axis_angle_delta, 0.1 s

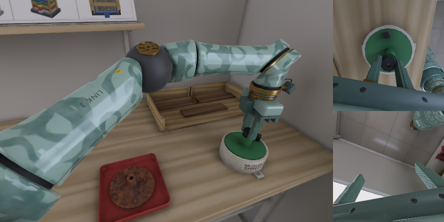R 208 -580 1108, 0 0 -100, 0 100 0, 110. L 621 74 985, 0 0 -100, -77 -64 0, 29. Base. Head 37 33. Camera 181 54 1295, 67 50 -54, 60 -80 0

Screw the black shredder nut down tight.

right position: 0.0 0.0 0.0; rotation: 0.24 -0.97 -0.01 0.1
left position: 0.0 -0.1 0.0; rotation: -0.01 -0.04 -1.00 18.0; gripper: 0.0
base: 0.0 0.0 0.0
